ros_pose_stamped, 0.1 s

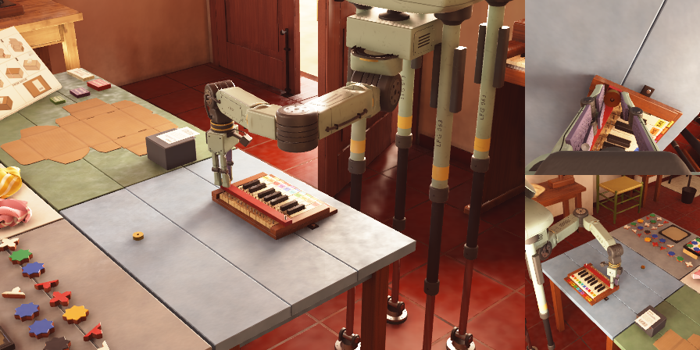R 493 -308 63, 0 0 -100, -96 -27 0, 26. Base. Camera 1759 1064 999, -64 -62 -45, -68 73 -3
pose: {position: {x: 0.4925, y: -0.3083, z: 0.0625}, orientation: {x: -0.796, y: 0.606, z: -0.001, w: 0.001}}
gripper: {position: 0.0258}
base: {forward: 0.0000, left: 0.0000, turn_left: 0.000}

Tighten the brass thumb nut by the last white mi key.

pose: {position: {x: 0.4919, y: -0.3075, z: 0.0615}, orientation: {x: -0.739, y: 0.674, z: -0.001, w: 0.000}}
gripper: {position: 0.0370}
base: {forward: -0.0001, left: 0.0000, turn_left: 0.000}
